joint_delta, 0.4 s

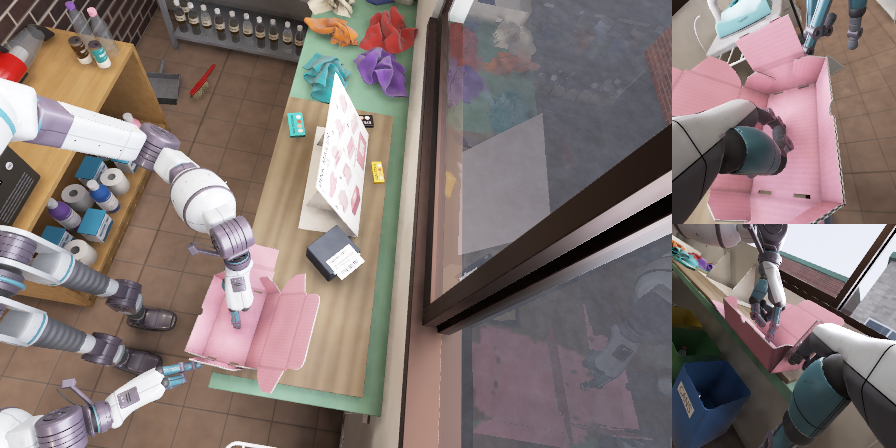R joints -15 26 -1 130 49 -41 -28, 431 -158 857, 34 29 -89, 74 51 44, 85, tips 21 -14 152, 22 129 153, 9 54 93. L joints 33 30 -36 112 50 -84 -21, 537 74 860, -7 15 -99, -39 91 16, 0, tips 44 -96 117, 40 -136 150, 7 -50 80. Torso joints 550. Base. Camera 734 -185 1949, 3 44 -90, 98 14 11

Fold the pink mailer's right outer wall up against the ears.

R453454535477518555535502t500500500i500506498m500500499 L509497487494487482506500t500501501i500503501m500500500 B500500500
